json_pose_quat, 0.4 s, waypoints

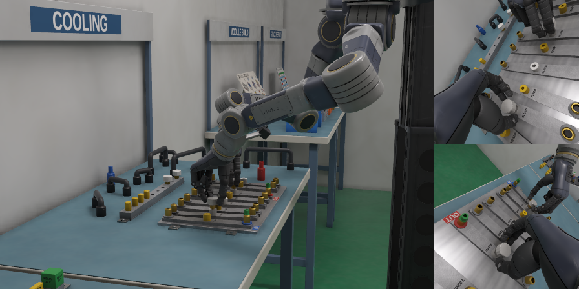R 396 -6 55, 0 0 -100, 0 100 0, 31, tips 15 24 124, 24 69 125, 7 70 126, -10 41 66, -21 39 60. L 442 195 56, 0 0 -100, -66 75 0, 31, tips 15 -24 124, 24 -70 126, 6 -70 125, -10 -40 66, -21 -40 59. Base. Camera 379 1584 440, 4 -98 -18, -100 -4 0
{"right": {"position": [0.396, -0.006, 0.055], "rotation": [0.001, 0.001, 1.000, -0.002], "gripper": 0.031, "thumb": [0.015, 0.024, 0.124], "index": [0.024, 0.069, 0.125], "middle": [0.007, 0.070, 0.126], "ring": [-0.010, 0.041, 0.066], "little": [-0.021, 0.039, 0.060]}, "left": {"position": [0.442, 0.195, 0.056], "rotation": [0.002, -0.353, 0.936, 0.001], "gripper": 0.031, "thumb": [0.015, -0.024, 0.124], "index": [0.024, -0.070, 0.126], "middle": [0.006, -0.070, 0.125], "ring": [-0.010, -0.040, 0.066], "little": [-0.021, -0.040, 0.059]}, "base": [0.000, 0.000, 0.000]}

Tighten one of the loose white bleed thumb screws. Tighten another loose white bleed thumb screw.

{"right": {"rotation": [0.001, -0.286, 0.958, -0.002]}, "left": {"position": [0.443, 0.194, 0.056], "rotation": [0.003, -0.610, 0.792, -0.002], "thumb": [0.016, -0.023, 0.124], "little": [-0.021, -0.039, 0.060]}}
